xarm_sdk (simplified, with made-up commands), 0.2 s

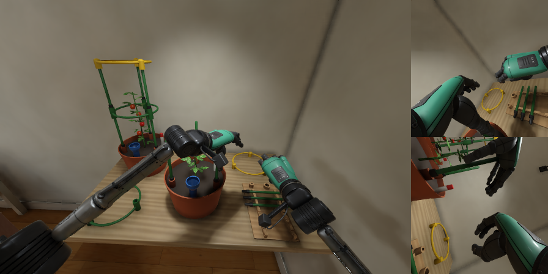R 570 -269 217, 75 -36 -56, 66 44 61, 20, tips 15 30 124, 23 65 125, 7 64 126, -10 40 66, -21 40 59. L 573 -123 277, 29 -37 -88, -56 68 -47, 96, tips 15 9 124, 21 -102 125, 4 -103 125, -13 -103 122, -27 -98 105. Base. Head -4 19. Camera 175 -7 574, 87 -7 -49, -7 -100 1
right.set_servo_cartesian([570.0, -269.0, 216.6, 132.5, 34.8, 91.7])
right.set_gripper_position(175)
right.move_thumb(15.0, 29.7, 124.3)
right.move_index(23.3, 64.6, 124.9)
right.move_middle(6.5, 64.2, 125.8)
right.move_ring(-10.2, 39.9, 65.7)
right.move_little(-21.2, 39.6, 59.5)
left.set_servo_cartesian([573.2, -122.7, 276.8, -152.2, -0.5, -140.8])
left.set_gripper_position(850)
left.move_thumb(15.1, 8.8, 124.1)
left.move_index(21.1, -102.4, 125.4)
left.move_middle(4.0, -102.6, 125.3)
left.move_ring(-12.5, -102.9, 121.6)
left.move_little(-27.2, -98.4, 105.3)
base.move(0.0, 0.0, 0.0)
head.move(-4.1, 18.9)

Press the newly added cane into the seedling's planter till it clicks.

right.set_servo_cartesian([568.7, -309.9, 192.5, 134.5, 26.4, 89.7])
right.set_gripper_position(174)
right.move_thumb(14.8, 30.3, 124.3)
right.move_index(23.8, 64.0, 124.9)
right.move_middle(6.5, 63.7, 125.3)
right.move_ring(-10.4, 40.0, 65.9)
right.move_little(-20.8, 39.5, 59.3)
left.set_servo_cartesian([572.8, -122.2, 254.3, -152.0, -0.5, -140.8])
left.move_thumb(15.2, 8.9, 124.3)
left.move_index(21.1, -102.4, 125.5)
left.move_middle(4.0, -101.9, 125.8)
left.move_little(-28.0, -101.3, 103.8)
base.move(-0.1, 0.0, 0.0)
head.move(-4.1, 19.0)
